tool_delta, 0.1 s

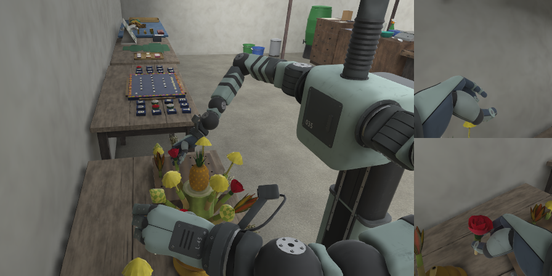R -92 571 870, -15 46 -87, -86 38 35, 2, tips 14 29 104, 14 48 105, 5 38 53, -8 35 47. L -70 300 318, -48 50 72, 84 50 21, 16, tips 13 -19 104, 13 -59 105, 6 -36 62, -9 -33 55. Base. Camera 1513, 1 47 88, 100 -3 0

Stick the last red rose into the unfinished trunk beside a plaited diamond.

R539475528522501488498t501507498i501493497m500499501r500500500 L500500500500500500501t500500500i500499500m500500500r500500499 B500500500
